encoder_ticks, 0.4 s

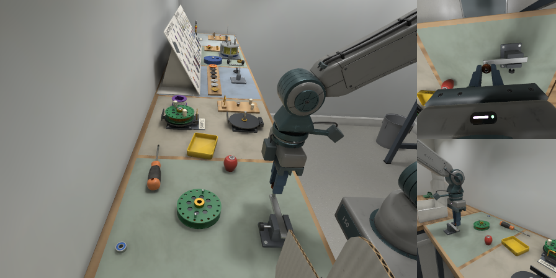R joints 0 3 -1 120 0 57 0, 433 0 945, -1 0 -100, 0 100 0, 20. Torso joints 400. Camera 615 439 1348, -4 -83 -55, -100 1 6
2043,2086,2042,3409,2048,2701,2045,20,400

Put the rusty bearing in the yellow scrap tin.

2062,2080,2062,3400,2048,2716,1436,10,401
